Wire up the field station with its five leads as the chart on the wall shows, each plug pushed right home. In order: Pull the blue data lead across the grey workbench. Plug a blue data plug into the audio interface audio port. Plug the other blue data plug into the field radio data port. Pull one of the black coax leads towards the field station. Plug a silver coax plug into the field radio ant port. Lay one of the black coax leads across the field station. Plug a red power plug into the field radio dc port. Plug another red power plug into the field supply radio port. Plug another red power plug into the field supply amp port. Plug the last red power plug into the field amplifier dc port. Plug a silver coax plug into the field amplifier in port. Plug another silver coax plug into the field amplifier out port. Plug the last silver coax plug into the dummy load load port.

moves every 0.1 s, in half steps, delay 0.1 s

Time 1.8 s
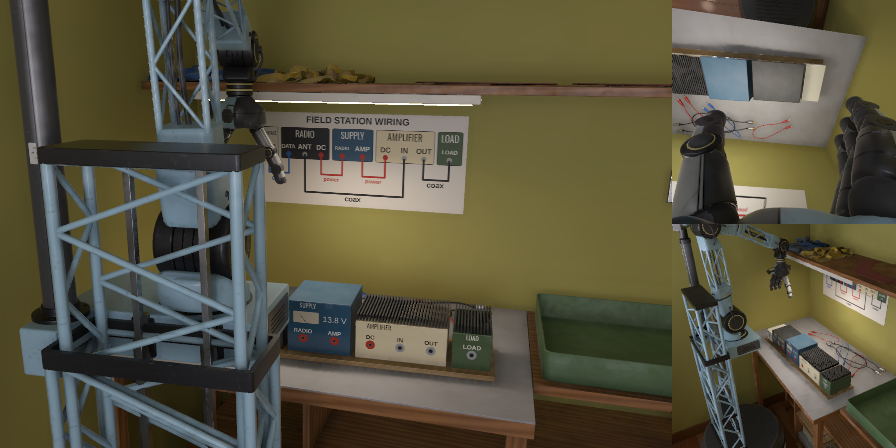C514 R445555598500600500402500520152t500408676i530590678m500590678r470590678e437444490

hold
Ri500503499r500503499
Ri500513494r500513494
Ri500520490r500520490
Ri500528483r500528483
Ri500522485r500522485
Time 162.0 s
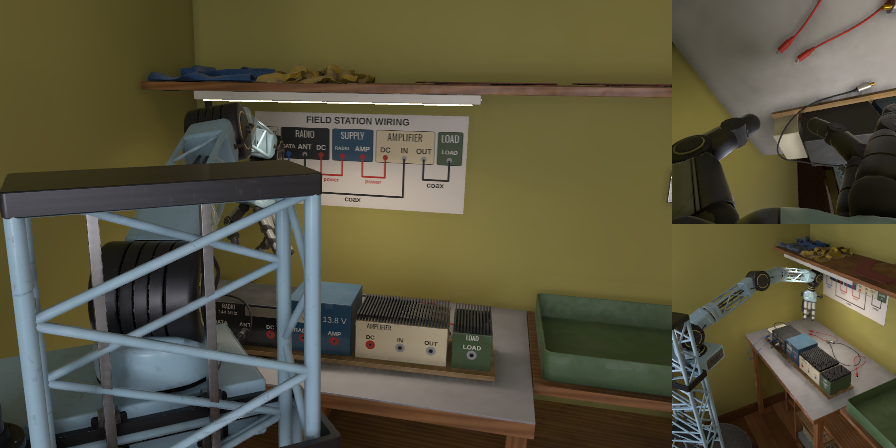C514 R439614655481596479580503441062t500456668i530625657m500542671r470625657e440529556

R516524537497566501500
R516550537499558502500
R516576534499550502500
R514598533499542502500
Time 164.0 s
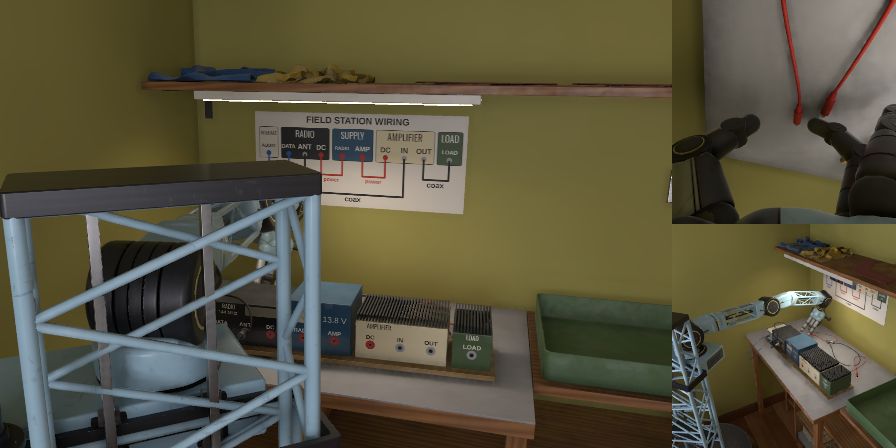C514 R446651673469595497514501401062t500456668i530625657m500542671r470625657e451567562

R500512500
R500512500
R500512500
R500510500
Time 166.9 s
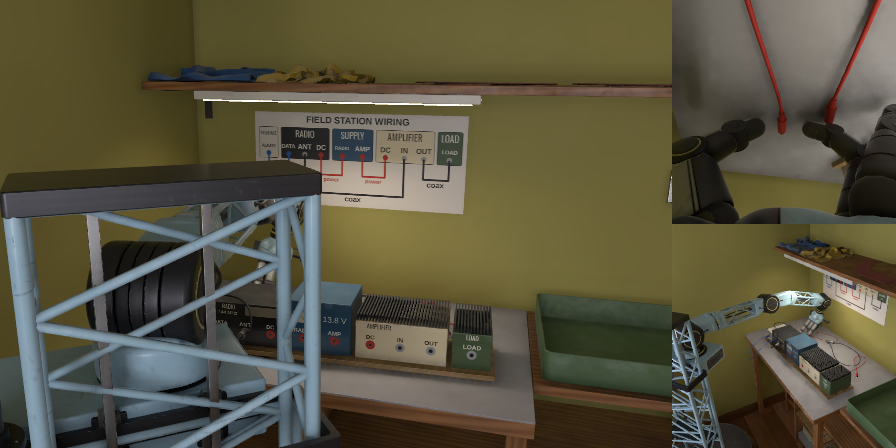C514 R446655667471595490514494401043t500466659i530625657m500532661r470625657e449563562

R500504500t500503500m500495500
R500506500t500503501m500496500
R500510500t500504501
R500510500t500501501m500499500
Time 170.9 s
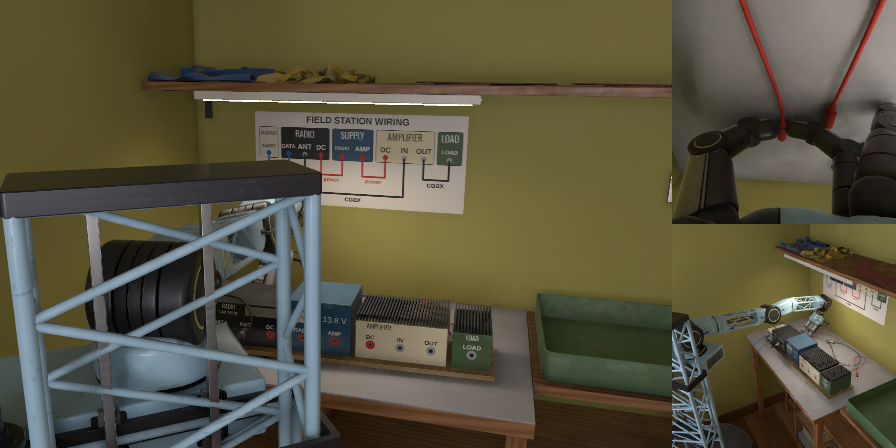C514 R446657666471595487514491401005t500483658i530619662m500512660r470618663e453579561

Rt500508496m500488493r500494504
hold
Rt500509495i500495504m500486492r500495504
Ri500493505m500485492r500497502
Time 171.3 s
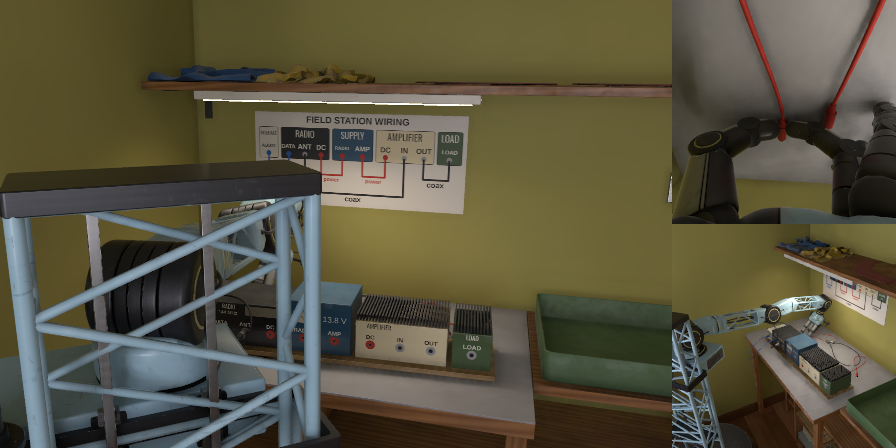C514 R446657666471595487514491401005t500483658i530617663m500512660r470612666e453579561

hold
Rt500510495i500496503m500484491r500498501
Rt500511494i500495503m500483490r500498501
hold
Rm500482489r500498501
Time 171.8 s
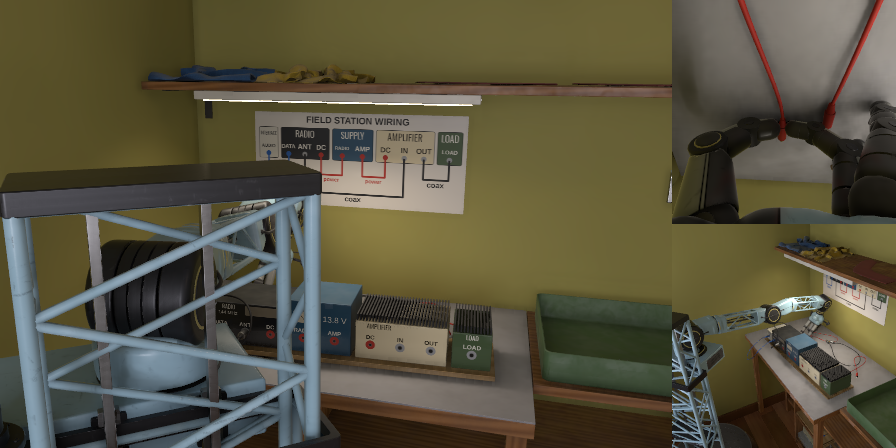C514 R446657666471595487514490401005t500483658i530613666m500511660r470609669e453579561

Rt500512493i500493504m500481488r500498501
hold
Ri500493505m500480487r500498502
Rt500513492i500494504r500498502
Rt500514492i500493504m500479486
Ri500492505m500478486r500497501
hold
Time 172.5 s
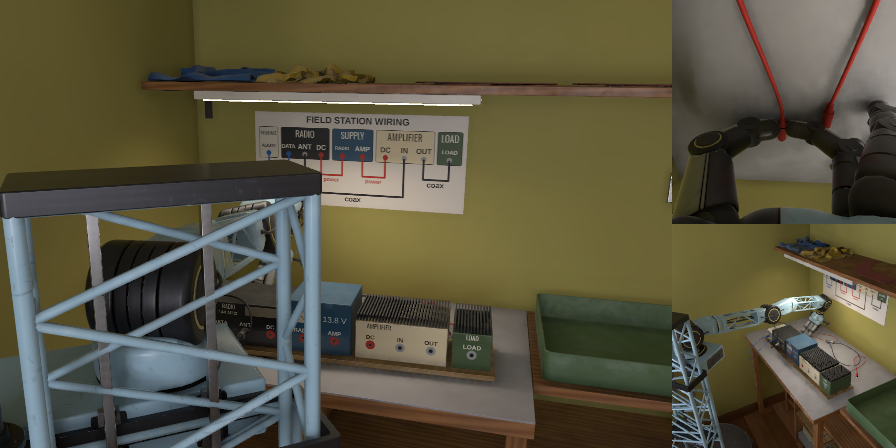C514 R446657666472595486514490402005t500483658i530611667m500512660r470606671e453579561

Rt500515491m500477484r500498501
hold
Rt500516490i500492505m500475483r500498501
hold
Ri500492505m500474481r500498501
hold
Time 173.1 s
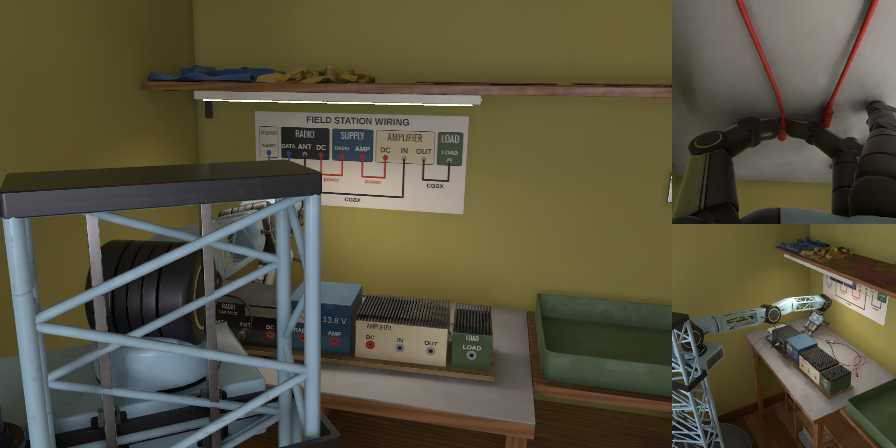C514 R446657665472595486514489402005t500483658i530610668m500512661r470601673e453579561

Rt500517489i500492505m500473480r500498501
hold
Rt500518488m500472479r500497501
Ri500505497r500505498
Ri500517487r500516490
Rr500518489
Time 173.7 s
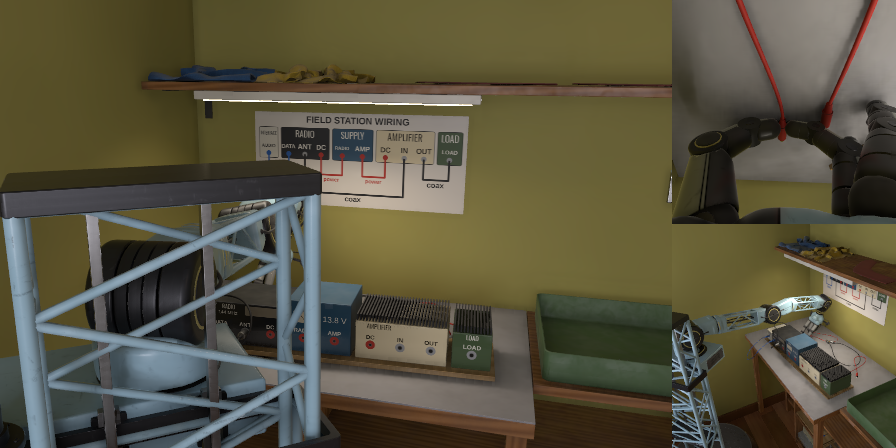C514 R446657665472595486514489402005t500484658i530613667m500512660r470602673e453579561

Ri500515486r500517488
Ri500506494r500513490
Ri500501499r500510492
Ri500498502
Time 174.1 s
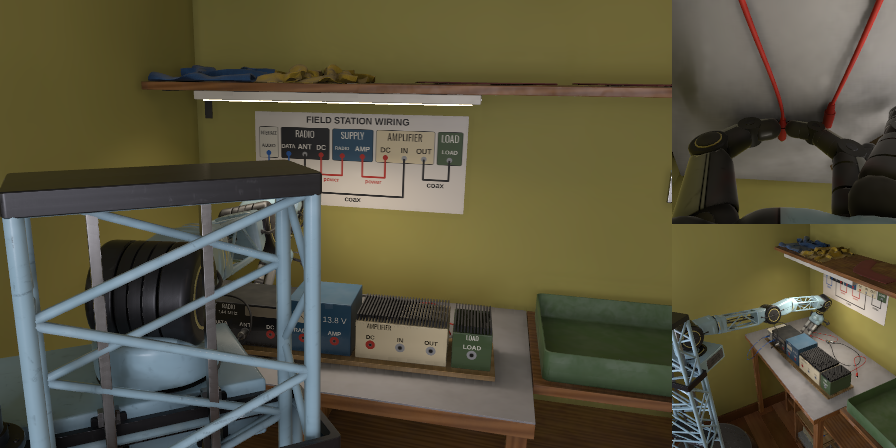C514 R446657666471595487514491401005t500484658i530629653m500512660r470624658e453579561

hold
hold
hold
R498492499e490450505
R499480494
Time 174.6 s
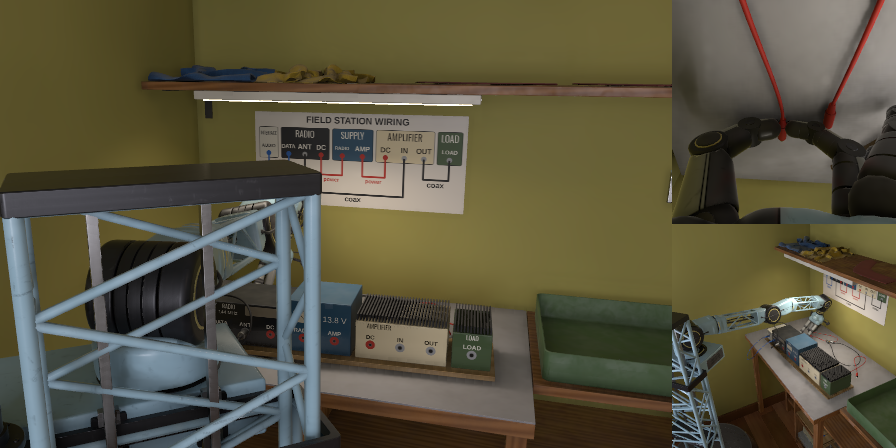C514 R446657666471595487514491401005t500484658i530627655m500512660r470627655e453579561

R498462489502496501500
R499444483502490501500e470400495
R503428478503486499500e463398495
R504420469503478499500e467398488
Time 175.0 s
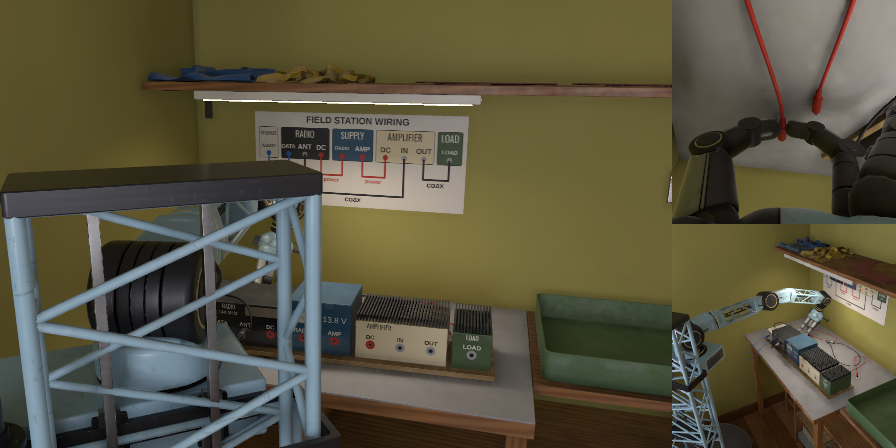C514 R447648663471595487519492402005t500484658i530627655m500512661r470627655e449559561

R505416456503462499500
R505424446503446499500
R501438443504436498500
R501452443502430497500
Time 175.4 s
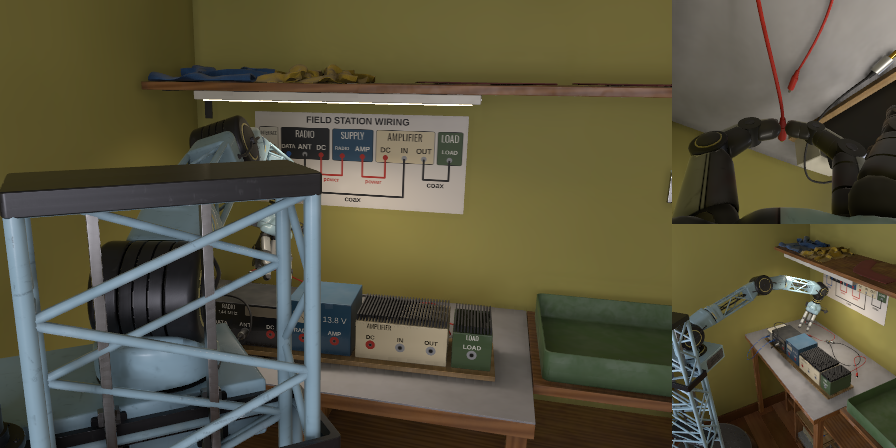C514 R448631653476595482549496413005t500484658i530627655m500512661r470627655e442535558

R501458443501428498500
R502464446501426498500
R502468449500426500500
R500472452498424499500
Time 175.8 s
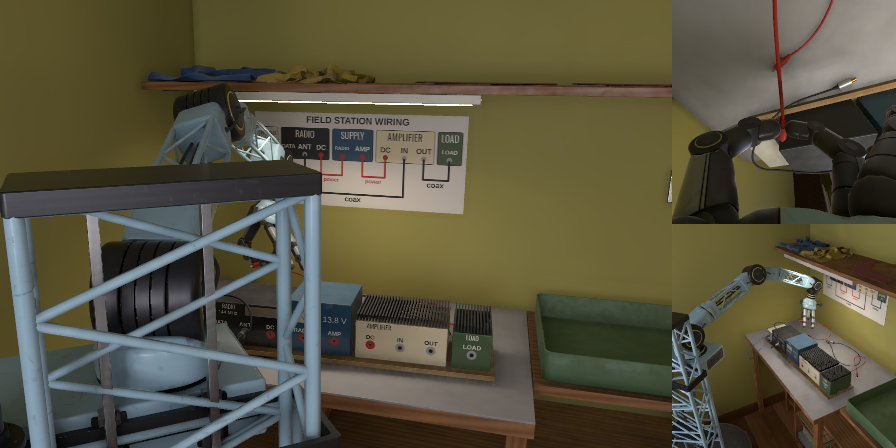C514 R448622639490596473590497457005t500484658i530627655m500512661r470627655e435516551

R501476458497422498500
R497480460497422498500
R499482461497422498500
R501482462497420498500
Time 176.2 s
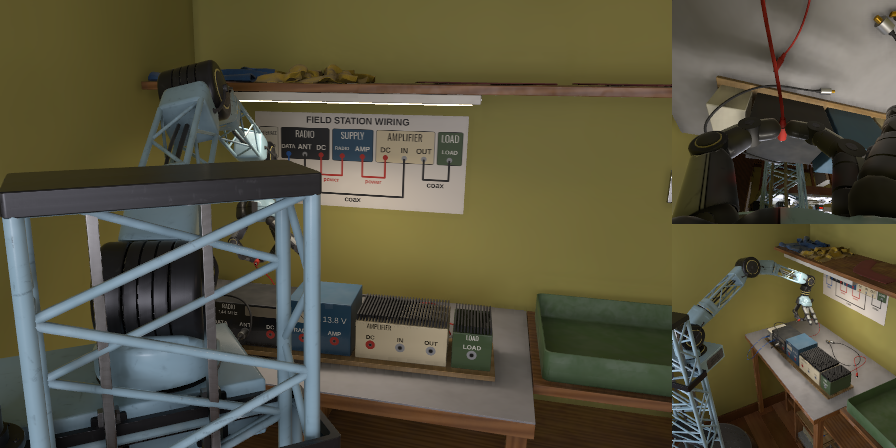C514 R449618631505596471600497506005t500484658i530627655m500512661r470627655e430508547

R499482461497422498500
R499482461498422496500
R499482461498422496500
R497480460498422496500
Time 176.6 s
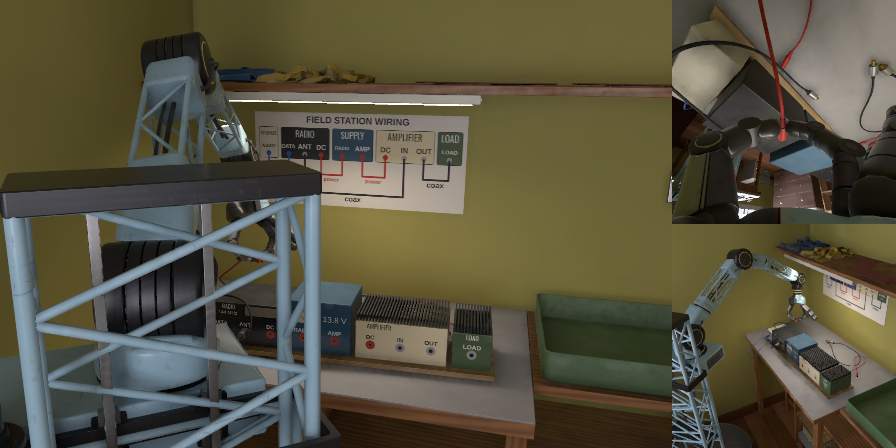C514 R449614623522595477578497562005t500484658i530627655m500512660r470627655e426496538

R498478463499424494500
R498472463497424493500
R500466464498424492500e504434436
R500460467499426490500
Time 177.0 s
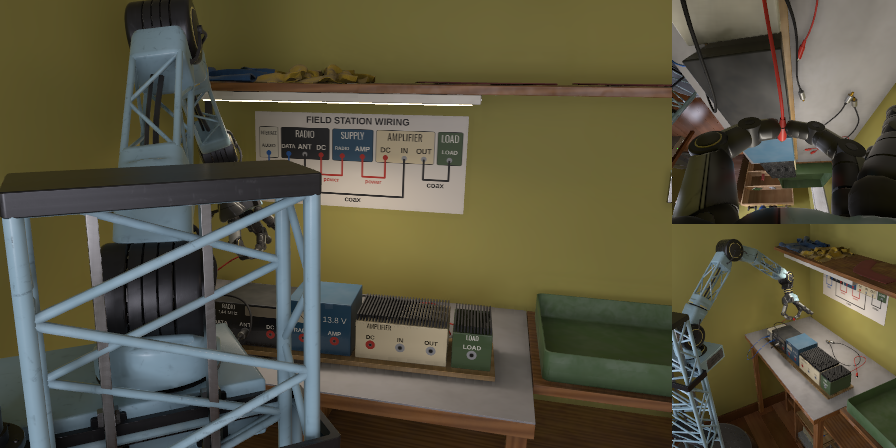C514 R449609615535593492530497595005t500484658i530627655m500512660r470627655e423481526

R499452468499428490500
R496450469500428488500
R499448468503428488500
R502448468505428489500
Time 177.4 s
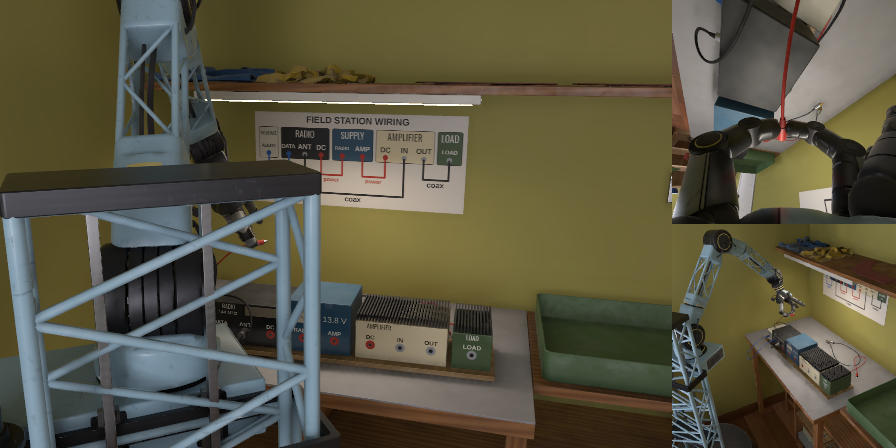C514 R449597608540590517468496595005t500484658i530627655m500512660r470627655e425464505

R502448468507428490500
R503444471507430490500
R503436471508434491500
R503422473511440490500
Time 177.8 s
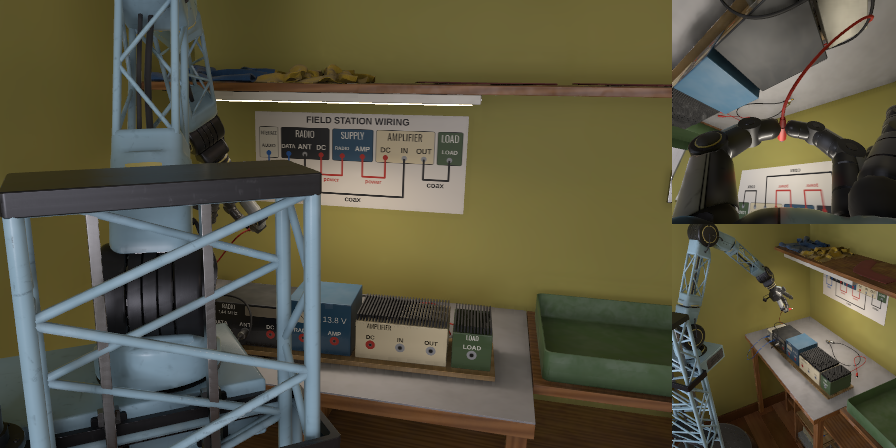C514 R449585602531586541423497564005t500484658i530627655m500512660r470627655e432452484

R503404478515450491500
R502388482517462492500
R503380488517472492500
R503374492519478493500
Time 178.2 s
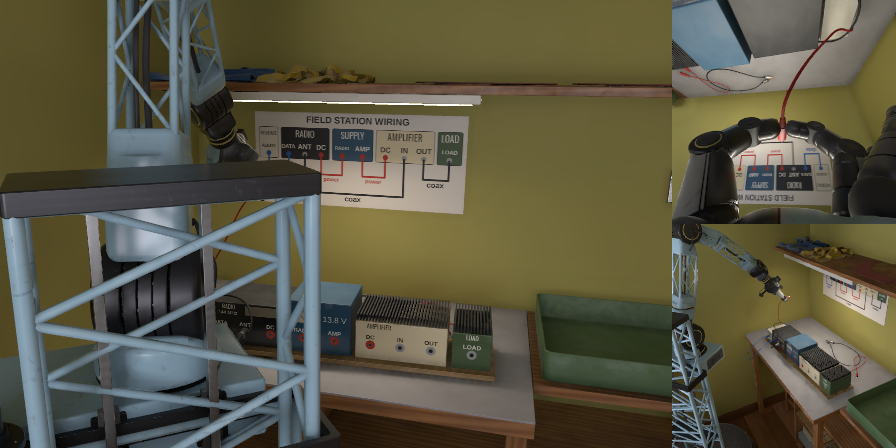C514 R449561598521577560407497536005t500484658i530627655m500512660r470627655e438445460

R504372493518482495500
R504368493517486497500
R505366496515490495500
R505366496512494496500
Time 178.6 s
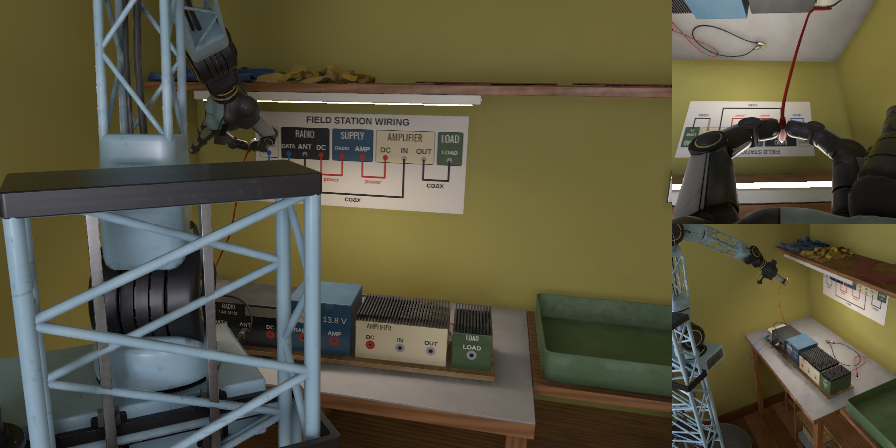C514 R450536597516569570403496526005t500484658i530627655m500512660r470627655e439443444

R507366497511498498500
R520374494510498499500
R544388491508494498500
R546418492506494499500
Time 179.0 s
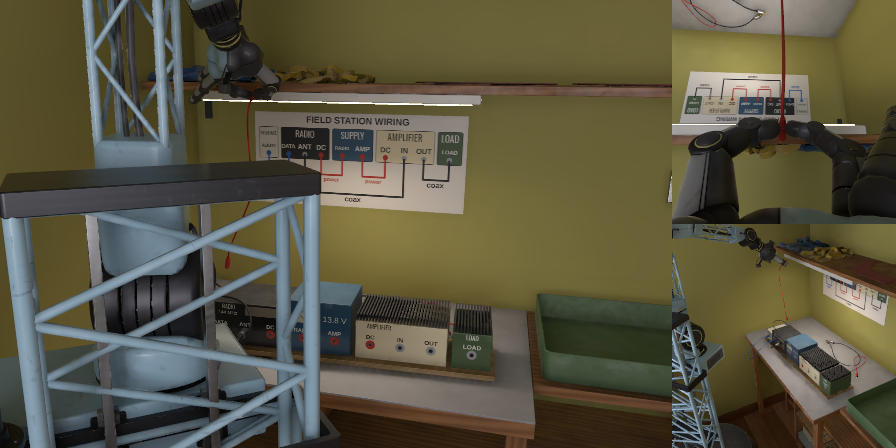C514 R453508596515563576403496523005t500484658i530627655m500512660r470627655e440443431

R525462495
R504494501
hold
hold
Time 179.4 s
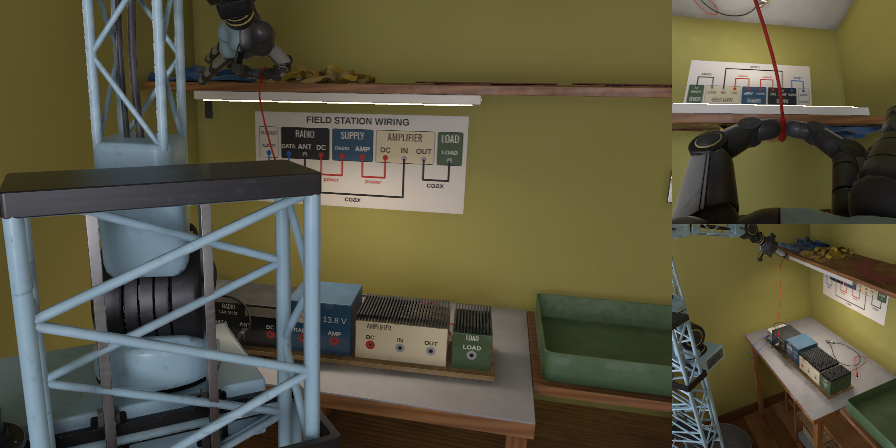C514 R458500595514562577402496520005t500484658i530627655m500512660r470627655e442443427

hold
R536490492503492499500
R575484484503486499500
R599486476502484501500
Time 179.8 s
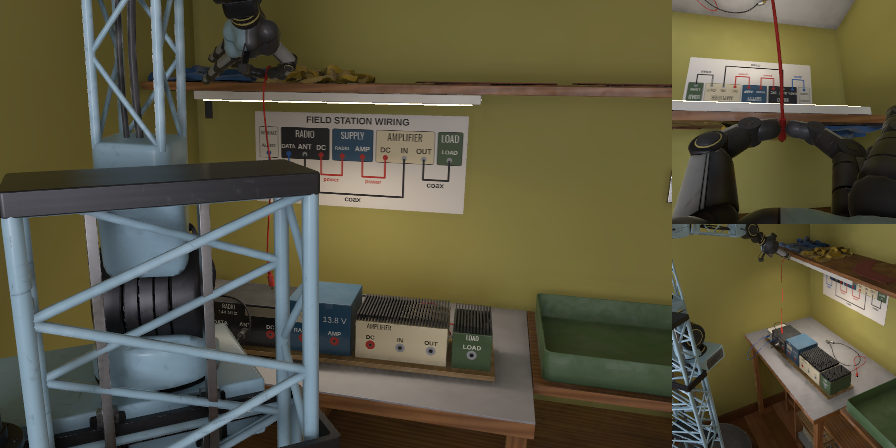C514 R463499594512561578402497517005t500484658i530627655m500512660r470627655e443443426

R601496477500486500500e528504490
R600500479500486500500e525504498
R606500476500484500500
R609500476500484500500
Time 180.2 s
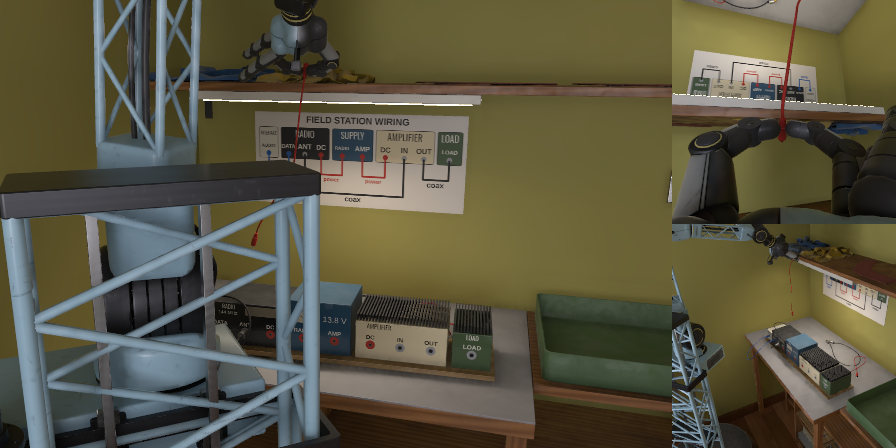C514 R487498588501561579400496504005t500484658i530627655m500512660r470627655e451444424

R608500477500484500500
R602502479500484500500e495496544
R590502480501488498500e478494555
R572502485499490497500e475494560
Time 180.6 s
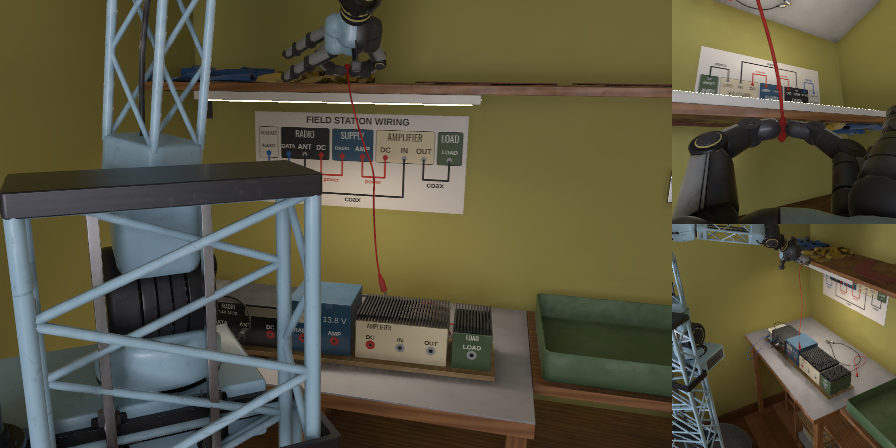C514 R509498583492561579400496493005t500484658i530627655m500512660r470627655e451444432

R561502487498492499500
R560502489500492500500
R548502493500494500500
R529500495501496498500
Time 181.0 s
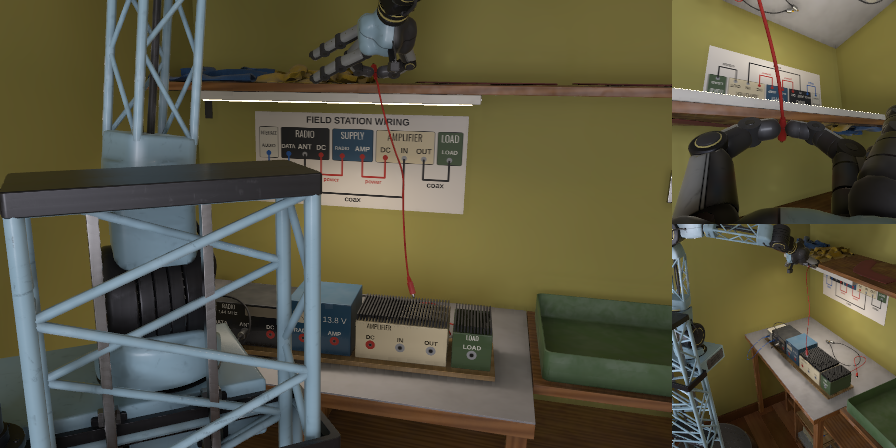C514 R520498580488561578401496487005t500484658i530627655m500512660r470627655e446443445

R519500496
R518500498500498500500
R517502499500498500500
R516504501500498500500
